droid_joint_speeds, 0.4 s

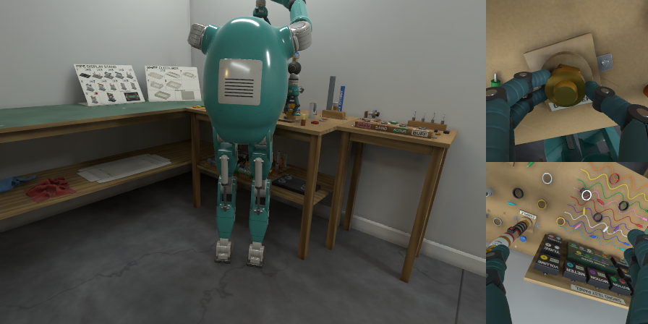R joints 129 30 -77 52 116 -110 -28, 478 -4 1260, 0 -1 -100, 12 99 -1, 126, tips 0 -75 146, 12 74 147, -12 74 147. L joints 92 -11 -84 77 -102 82 -33, 234 -226 833, 1 0 -100, -77 -64 -1, 36, tips 0 27 145, 12 -25 146, -12 -28 147. Torso joints 483. Base. Camera -1412 -192 1074, 94 13 -32, 15 -99 3

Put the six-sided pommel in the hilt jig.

[0.00, 0.00, 0.00, 0.00, 0.00, 0.00, 0.00, 0.00, 0.000, 0.000, 0.000, 0.000, 0.000, 0.000, 0.000, 0.000, 0.000, 0.00, -0.01, -0.01, -0.02, 0.00, -0.01, -0.01, 0.66, 0.000, 0.038, 0.008, 0.000, -0.030, 0.005, 0.000, -0.038, 0.008, 0.000, 0.000, 0.000, 0.000]
